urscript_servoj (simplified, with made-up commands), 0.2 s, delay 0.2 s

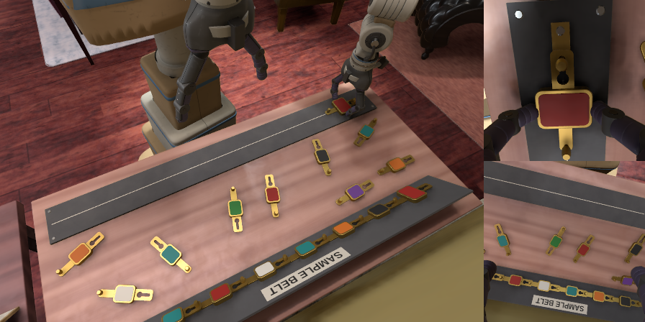R joints 130 2 -116 85 -69 41 82, 399 -93 323, 0 0 -100, 0 100 0, 126, tips 0 -74 146, 0 74 147. L joints 87 35 -121 89 -57 -3 -46, 389 310 22, -1 1 -100, 98 -18 -1, 48, tips 0 32 146, 0 -32 146. Torso joints 539. Base. Camera 665 -259 644, -41 31 -86, 59 81 1
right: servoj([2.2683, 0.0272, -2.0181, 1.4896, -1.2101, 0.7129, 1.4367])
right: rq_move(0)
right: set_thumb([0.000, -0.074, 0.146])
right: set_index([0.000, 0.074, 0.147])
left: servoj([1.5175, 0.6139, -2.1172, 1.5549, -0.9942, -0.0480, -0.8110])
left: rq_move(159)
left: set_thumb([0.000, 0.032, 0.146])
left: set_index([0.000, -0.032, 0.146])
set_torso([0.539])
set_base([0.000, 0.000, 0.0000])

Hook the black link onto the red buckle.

left: servoj([1.5112, 0.6008, -2.1104, 1.5626, -0.9985, -0.0579, -0.7913])
left: rq_move(186)
left: set_thumb([0.000, 0.030, 0.145])
left: set_index([0.000, -0.028, 0.146])
